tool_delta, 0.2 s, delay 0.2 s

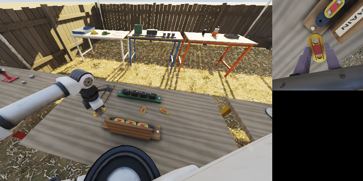R -203 434 273, 0 100 0, 71 0 -71, 30. Base. Camera 618, 0 71 71, 100 0 0

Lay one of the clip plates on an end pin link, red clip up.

R611468533500501560491 B500500500
